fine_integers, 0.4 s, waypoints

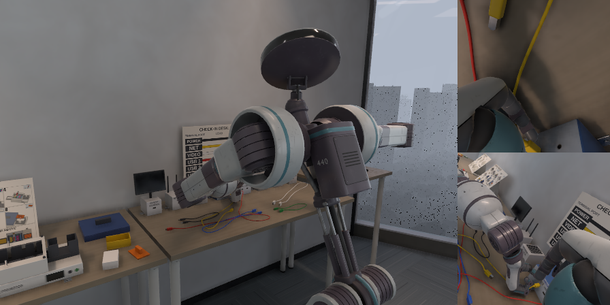R 608 -409 1060, 12 23 -97, 63 74 25, 51, tips 21 10 153, 22 108 155, 9 54 93. L 857 -231 848, 96 -18 -19, 24 30 92, 11, tips 23 -37 153, 23 -81 155, 9 -54 92. Base. Camera -573 737 1425, 81 -55 -18, -56 -83 0
60777,-40856,106041,10547,28900,4028,5072,2143,1012,15327,2164,10843,15488,872,5404,9268,85686,-23114,84819,11791,13870,7438,1068,2292,-3664,15303,2324,-8146,15498,875,-5399,9198,0,0,0

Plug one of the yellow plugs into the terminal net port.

62215,-34361,104175,11427,29023,6091,3056,2411,2391,13486,2439,9157,13570,870,5413,9196,79038,-18553,90492,11554,14254,7310,1089,2183,-3663,15298,2303,-7975,15481,874,-5432,9349,-3,12,3
